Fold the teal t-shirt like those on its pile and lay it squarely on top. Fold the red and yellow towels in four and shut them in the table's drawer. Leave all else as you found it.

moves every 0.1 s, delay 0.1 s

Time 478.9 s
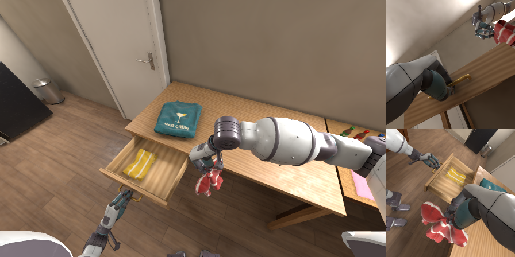C548 R516644323527596488413529539000t520547653i534560654m506562655e635588303 L413705313539526588490597476000t521451652i528439653m507442651e412644183 E500549

R478540503499500497500
R478538504499500497500
R477534505499500497500
R476529506499500497500
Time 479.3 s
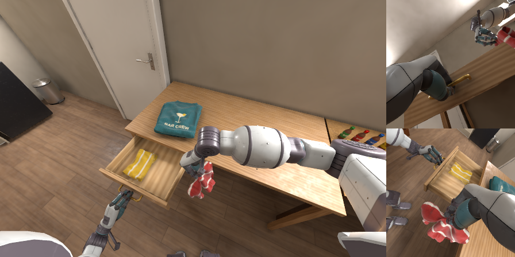C548 R505661324532593485414536538000t520547653i534560654m506562655e623598307 L413705313539526588490597476000t521451652i528439653m507442651e412644183 E500549

R476526508
R475524510500500498500
R475521511500500498500e469509513
R474517511500500498500
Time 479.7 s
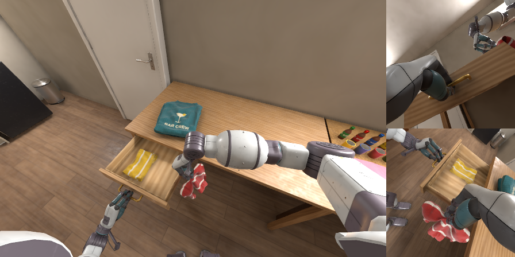C548 R496672328536592483416540537000t520547653i534560654m506562655e610605311 L413705313539526588490597476000t521451652i528439653m507442651e412644183 E500549

R475513512500500499500
R476510510
R477507510
R478506510
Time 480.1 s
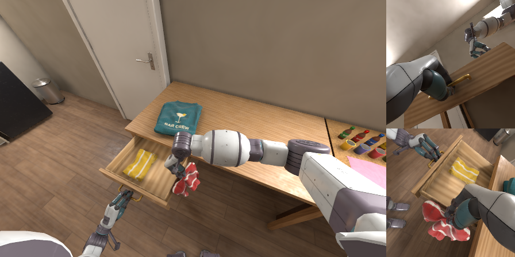C548 R487678332538591482417542537000t520547653i534560654m506562655e598608316 L413705313539526588490597476000t521451652i528439653m507442651e412644182 E500549

R478505510
R479504509
R480502508
R482501508
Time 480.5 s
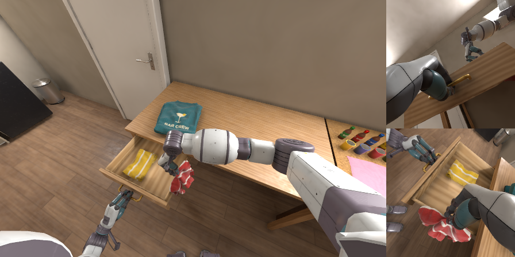C548 R476681337538591482417542537000t520547653i534560654m506562655e589609319 L413705313539526588490597476000t521451652i528439653m507442651e412644182 E500549

R488500505
hold
hold
hold
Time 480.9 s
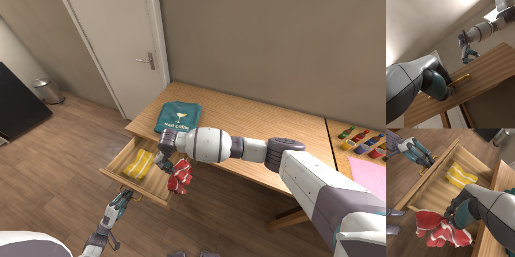C548 R471681339538591483417542537000t520547653i534560654m506562655e584610320 L413705313539526588490597477000t521451652i528439653m507442651e412644182 E500549

hold
hold
R500500500500500499500
hold
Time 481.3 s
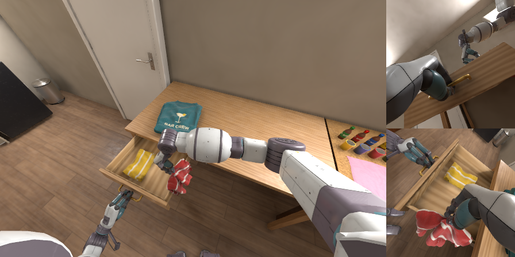C548 R471681339538591483417541537000t520547653i534560654m506562655e584610320 L413705313539526588490597477000t521451652i528439653m507442651e412644183 E500549

hold
hold
R496500501
R491501503
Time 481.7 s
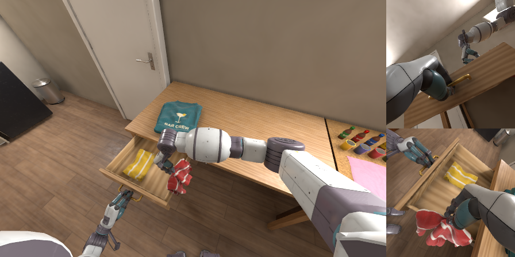C548 R471681339539591483417542537000t520547653i534560654m506562655e583610320 L413705313539526588490597477000t521451652i528439653m507442651e412644183 E500549

R488502505
R487503506500500501500
R485504507501500501500e486499504
R484505507
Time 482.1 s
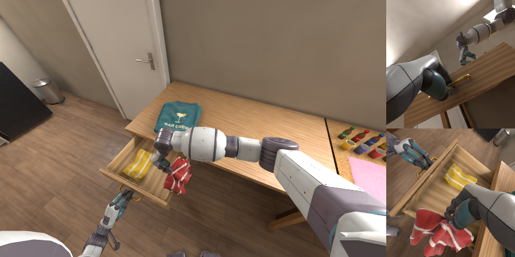C548 R466682341538591483417542537000t520547653i534560654m506562655e579611321 L413705313539526588490597477000t521451652i528439653m507442651e412644183 E500549

R483506507
R482507507500500501500
R481508508
R481508508501500502500
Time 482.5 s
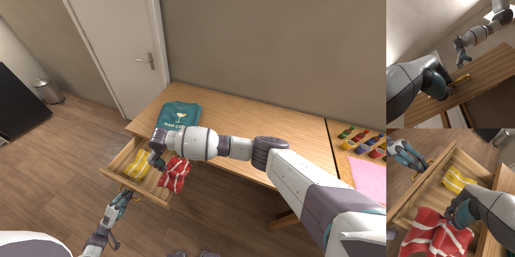C548 R459685345538591483417541537000t520547653i534560654m506562655e572611322 L413705313539526588490597477000t521451652i528439653m507442651e412644183 E500549

R481511508502500503500
R481512508502500504500
R482514508502500504500
R482514508503500504500
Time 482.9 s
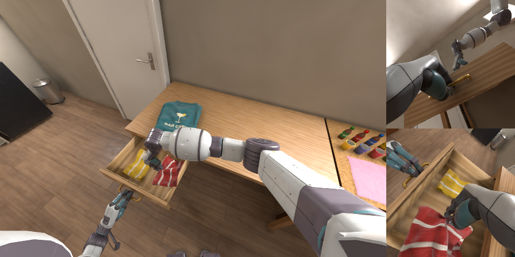C548 R451690348534593484415538538000t520547653i534560654m506562655e564613322 L413705313539526588490597476000t521451652i528439653m507442651e412644183 E500549

R483515507503500505500
R486515505503500505500
R489514504503500506500
R491512504503500507500
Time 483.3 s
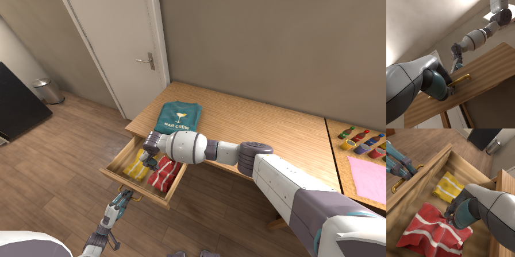C548 R445696351529595487414532539000t520547653i534560654m506562655e559616319 L413705313539526588490597476000t521451652i528439653m507442651e412644183 E500549

R493512503503500507500
R494511503504500507500e505506495
R496510502504500507500
R497508502503500506500
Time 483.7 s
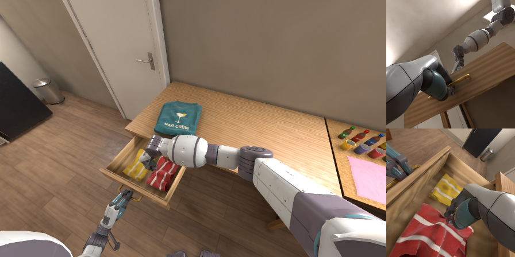C548 R441701352521597491411523540000t520547653i534560654m506562655e560619317 L413705313539526588490597476000t521451652i528439653m507442651e412644183 E500549

R497508500502500505500
R498506500502500504500
R499504500501500503500
hold
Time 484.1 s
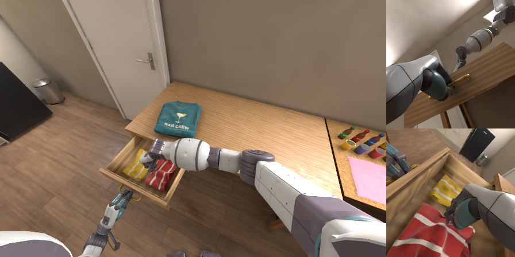C548 R439704353514599494410515540000t520547653i534560654m506562655e562622314 L413705313539526588490597477000t521451652i528439653m507442651e412644182 E500549

hold
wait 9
R500502500501500502500
R500504500503500505500
R501505499503500507500
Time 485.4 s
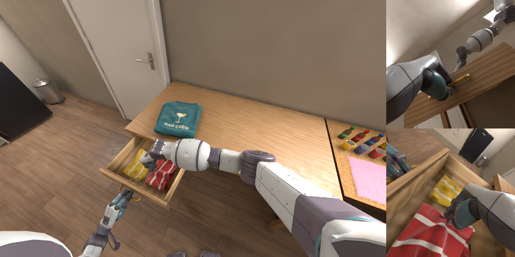C548 R439704353512599495409513540000t520547653i534560654m506562655e562622314 L413705313539526588490597477000t521451652i528439653m507442651e412644183 E500549

R501504499503500507500
R500502500
R500501499501500502500
hold
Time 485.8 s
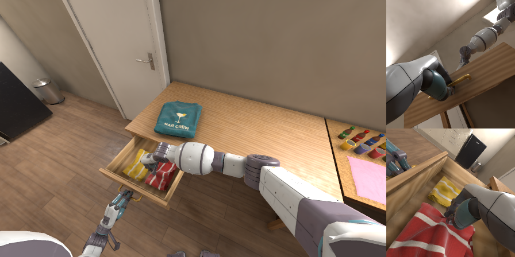C548 R439706353504600498409504541000t520547653i534560654m506562655e566625311 L413705313539526588490597477000t521451652i528439653m507442651e412644183 E500549

hold
R500501500
hold
Rt504520492i496490495m501496496
Rt503501498i496508500m500511500
